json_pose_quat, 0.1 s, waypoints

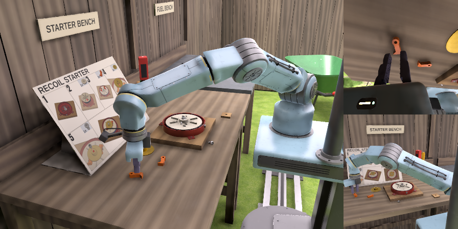R 493 501 890, 0 1 -100, 41 -91 -1, 21. Base. Camera 143 1108 1351, 33 -85 -41, -94 -35 -3
{"arm": {"position": [0.493, 0.501, 0.890], "rotation": [0.005, -0.978, -0.209, -0.002], "gripper": 0.021}, "base": [0.000, 0.000, 0.000]}

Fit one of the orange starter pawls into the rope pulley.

{"arm": {"position": [0.498, 0.502, 0.871], "rotation": [0.005, -0.978, -0.209, -0.003]}}
